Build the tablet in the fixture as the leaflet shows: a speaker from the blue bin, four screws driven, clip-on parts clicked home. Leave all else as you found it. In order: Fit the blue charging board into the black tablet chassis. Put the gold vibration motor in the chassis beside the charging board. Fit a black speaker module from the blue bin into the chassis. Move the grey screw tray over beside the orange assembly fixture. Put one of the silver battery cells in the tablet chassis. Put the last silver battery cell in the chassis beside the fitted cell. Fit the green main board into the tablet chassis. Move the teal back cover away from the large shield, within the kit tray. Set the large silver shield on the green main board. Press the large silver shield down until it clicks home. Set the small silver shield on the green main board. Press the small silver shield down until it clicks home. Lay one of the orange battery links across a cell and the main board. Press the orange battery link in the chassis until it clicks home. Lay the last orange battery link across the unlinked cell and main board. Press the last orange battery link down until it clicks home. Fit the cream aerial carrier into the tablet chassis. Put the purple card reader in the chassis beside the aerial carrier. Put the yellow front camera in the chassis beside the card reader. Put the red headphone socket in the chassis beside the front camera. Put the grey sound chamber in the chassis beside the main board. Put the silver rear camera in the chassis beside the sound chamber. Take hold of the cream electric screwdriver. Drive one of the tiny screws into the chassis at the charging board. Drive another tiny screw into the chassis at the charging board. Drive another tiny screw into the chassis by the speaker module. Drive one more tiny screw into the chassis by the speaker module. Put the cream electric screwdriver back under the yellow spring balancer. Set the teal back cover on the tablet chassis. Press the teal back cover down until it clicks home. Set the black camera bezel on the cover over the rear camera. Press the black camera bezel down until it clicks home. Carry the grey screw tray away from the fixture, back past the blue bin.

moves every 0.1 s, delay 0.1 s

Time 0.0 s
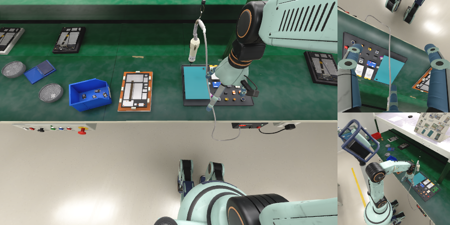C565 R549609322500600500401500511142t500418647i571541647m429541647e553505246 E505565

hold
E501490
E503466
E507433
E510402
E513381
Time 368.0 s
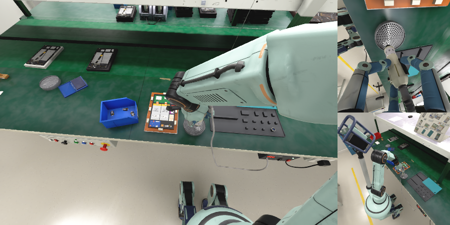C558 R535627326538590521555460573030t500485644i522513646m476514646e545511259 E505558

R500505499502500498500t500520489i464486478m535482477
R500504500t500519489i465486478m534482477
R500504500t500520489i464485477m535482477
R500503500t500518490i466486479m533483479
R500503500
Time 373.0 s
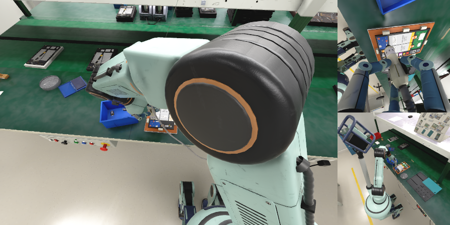C558 R483627335540589523554457572030t500485645i522513646m477516646e516527274 E505558

R499503500t500520488i458483468m542478465
R500503500t500523486i455481463m545476460
R500504500
Rt500522487m544477462
R500504500t500521488i456481465m543477464
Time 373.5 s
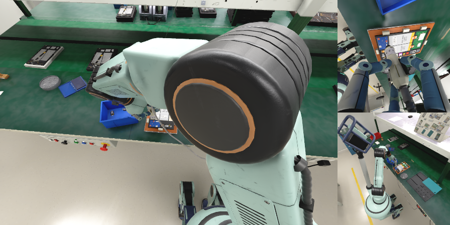C558 R482627335540589523554457572029t500487644i522513645m477516646e515527275 E505558

R500505500
hold
R500506500
hold
R500507500
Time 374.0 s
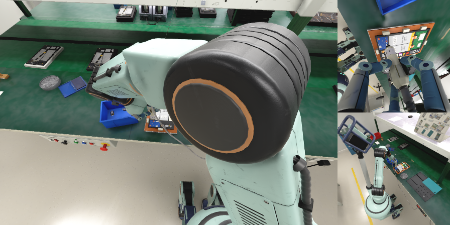C558 R482628335540589523554457572029t500487644i522513645m477516646e515527275 E505558

hold
hold
Rt500527480i460476467m541473467
hold
hold
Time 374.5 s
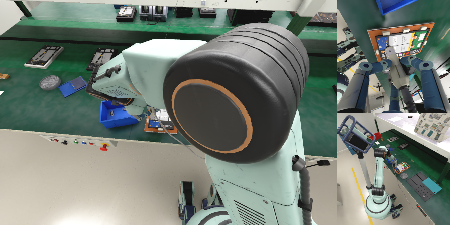C558 R482628335540589523554457572028t500488643i522513645m477517646e515527275 E505558

Rt500524483
Rt500518488i462485471m540479467
Rt500511495i472489479m527487479
Rt500480513i509510508m490509508
Rt500486512i505507507m494505507
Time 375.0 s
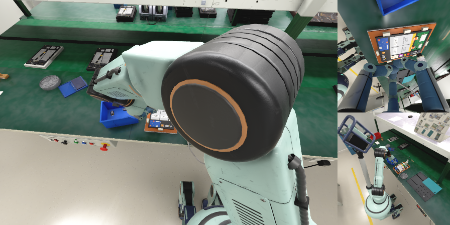C558 R483629335540589523554457572000t500504634i510502639m490504639e515527275 E505558

Rt500494510i503506505m497504505
Ri500501502
Ri497499501m503499501
Ri497498501m504498500
Ri496498500m504497500
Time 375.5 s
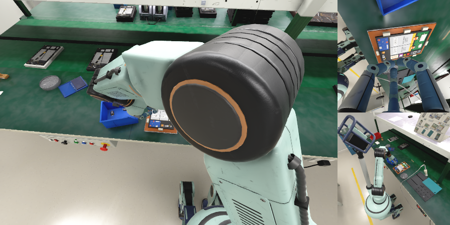C558 R483629335540589523554457572009t500495647i514508646m486508647e515527275 E505558

Ri495497500m505497500
Ri495497500m505497500
Ri495497500m505497500
Ri494497499m506497499
Rt500505497i494497496m506497496
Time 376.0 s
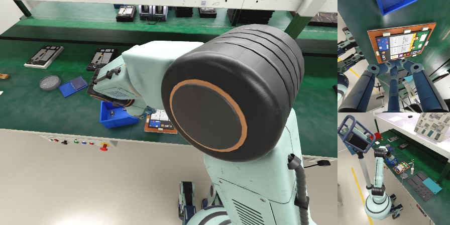C558 R483629335540589523554457572001t500495647i509505648m491505648e515527275 E505558

Rt500505497i494497496m506497496
hold
Rt500504498
hold
hold
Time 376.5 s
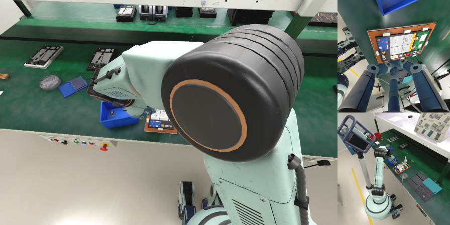C558 R483629335540589523554457572000t500495647i508505647m492505647e515527275 E505558

hold
hold
hold
Rt500503498m505497497
Ri495497497
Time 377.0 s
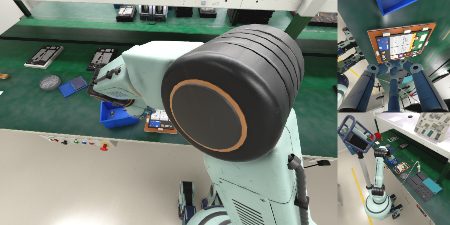C558 R483629335540589523554457572000t500495647i508505647m492505647e515527275 E505558

hold
hold
Rm504498497
hold
Ri496498497
